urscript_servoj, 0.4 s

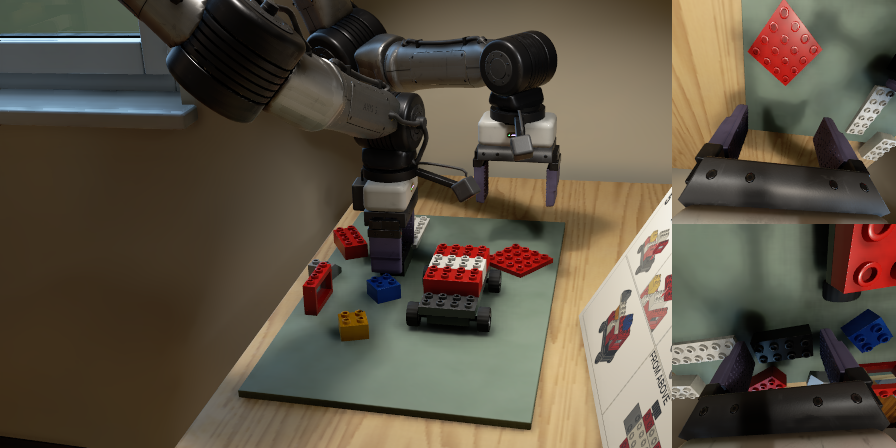R joints 55 5 -111 83 56 -67 78, 357 55 33, 0 0 -100, 24 -97 0, 80. L joints 17 12 -24 88 18 -99 -57, 482 181 82, 0 0 -100, -98 -17 0, 80. Torso joints 497. Base. Camera 842 -959 537, -45 81 -38, 88 47 -6
servoj([0.9673, 0.0839, -1.9302, 1.4485, 0.9696, -1.1632, 1.3659]) # right
rq_move(39) # right
servoj([0.3049, 0.2091, -0.4145, 1.5375, 0.3116, -1.7336, -0.9933]) # left
rq_move(39) # left
set_torso([0.497])
set_base([0.000, 0.000, 0.0000])

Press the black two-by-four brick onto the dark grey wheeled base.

servoj([0.9589, 0.0822, -1.9366, 1.4402, 0.9532, -1.1517, 1.3626]) # right
rq_move(121) # right
set_base([0.000, 0.000, 0.0001])
